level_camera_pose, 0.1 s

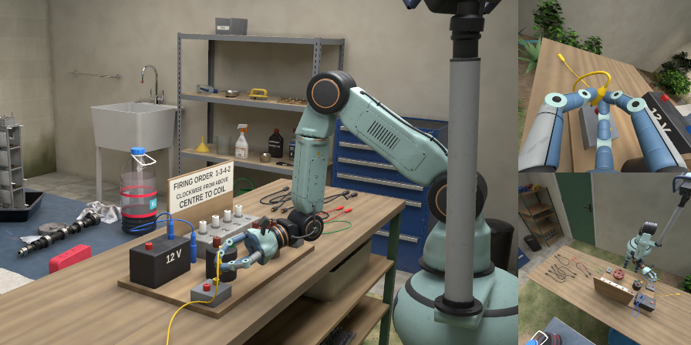R -73 531 1248, -83 25 -50, -51 3 86, 6, tips 0 -21 146, 5 2 146, -6 2 146. Base. Camera 1491, 1 24 97, 100 -3 0
R482633562417525450449503586006t500500500i500500500m500500500 B500500500

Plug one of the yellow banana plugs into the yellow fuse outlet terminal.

R481633562417525450449503586011t500513495i481490487m519490487
